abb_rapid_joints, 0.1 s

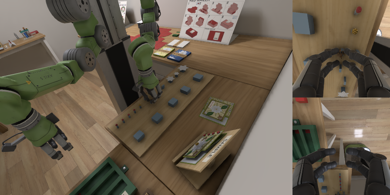R joints 56 -27 95 43 120 149 -117, 300 -515 910, 0 4 -100, -100 -1 0, 22, tips 18 -19 131, 18 19 130, -18 19 131, -18 -19 130. L joints -51 -24 81 47 48 -134 105, 332 -106 837, 0 3 -100, -100 -8 0, 10, tips 18 14 146, 18 -13 146, -18 -11 146, -18 11 146. Torso joints 676. Base. Camera 731 -429 1312, -60 43 -67, 70 69 -18
T_ROB_R: MoveAbsJ [56.1,-26.5,95.4,42.7,120.2,149.0,-116.9], vmax, fine, tool0;
T_ROB_R: g_MoveTo 22.2;
T_ROB_R: Set_thumb [18.4,-19.3,130.7];
T_ROB_R: Set_index [18.4,19.0,130.4];
T_ROB_R: Set_middle [-18.4,19.4,130.9];
T_ROB_R: Set_ring [-18.4,-18.9,130.3];
T_ROB_L: MoveAbsJ [-51.1,-23.5,81.3,46.6,48.3,-133.8,104.6], vmax, fine, tool0;
T_ROB_L: g_MoveTo 10.3;
T_ROB_L: Set_thumb [18.2,13.6,146.3];
T_ROB_L: Set_index [18.4,-12.7,145.9];
T_ROB_L: Set_middle [-18.4,-11.4,145.9];
T_ROB_L: Set_ring [-18.4,11.3,145.7];
Set_torso [675.5];
Set_base [0.0,0.0,0.0];

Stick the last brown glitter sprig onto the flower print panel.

T_ROB_R: g_MoveTo 21.8;
T_ROB_R: Set_thumb [18.4,-20.0,130.9];
T_ROB_R: Set_index [18.4,19.1,130.4];
T_ROB_R: Set_middle [-18.4,19.4,130.1];
T_ROB_R: Set_ring [-18.4,-18.9,130.1];
T_ROB_L: MoveAbsJ [-51.2,-24.0,81.5,46.8,48.3,-133.8,104.8], vmax, fine, tool0;
T_ROB_L: g_MoveTo 12.6;
T_ROB_L: Set_thumb [18.2,14.0,146.3];
T_ROB_L: Set_index [18.4,-13.5,146.2];
T_ROB_L: Set_middle [-18.4,-13.6,146.2];
T_ROB_L: Set_ring [-18.4,13.8,146.1];
Set_base [0.0,0.1,0.0];
